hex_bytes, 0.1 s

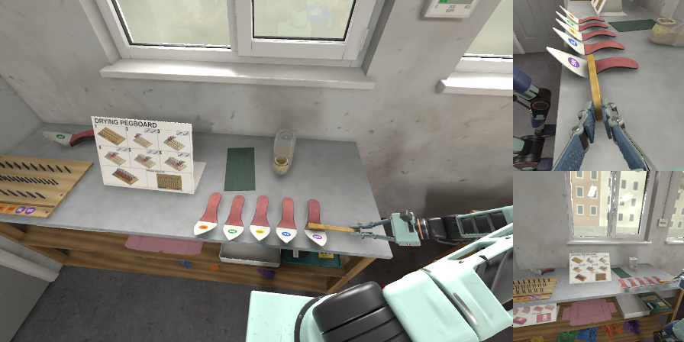R 369 729 345, -78 58 24, 12 -24 96, 13. Base. Head 6 49. Camera 758, 0 75 66, 100 0 0

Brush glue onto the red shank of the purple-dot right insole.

7B37FE7968027F47FCEEB800800800800800
